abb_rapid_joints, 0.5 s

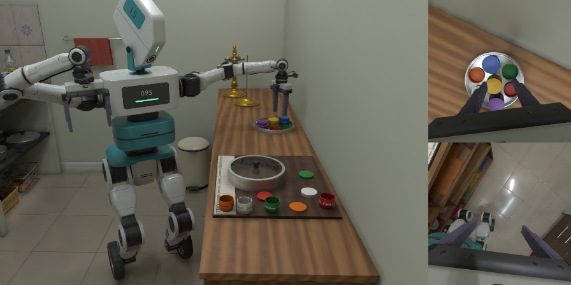R joints 132 63 -91 122 -53 109 -115, 300 -261 1025, 0 0 -100, 0 -100 0, 128. L joints 87 125 -81 69 -91 97 -141, 42 766 856, 0 1 -100, 100 8 0, 71. Torso joints 242. Base. Camera 1688 -390 1491, -84 38 -38, 42 91 -1
T_ROB_R: MoveAbsJ [132.0,62.8,-91.3,121.8,-53.3,109.2,-114.7], vmax, fine, tool0;
T_ROB_R: g_MoveTo 128.0;
T_ROB_L: MoveAbsJ [86.9,124.7,-80.5,69.2,-91.2,96.8,-140.6], vmax, fine, tool0;
T_ROB_L: g_MoveTo 71.2;
Set_torso [241.7];
Set_base [0.0,0.0,0.0];

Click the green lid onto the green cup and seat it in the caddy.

T_ROB_R: MoveAbsJ [131.8,63.1,-91.4,122.2,-53.5,108.9,-114.7], vmax, fine, tool0;
T_ROB_L: MoveAbsJ [89.5,130.7,-83.1,89.3,-89.6,96.5,-126.6], vmax, fine, tool0;
Set_torso [244.4];
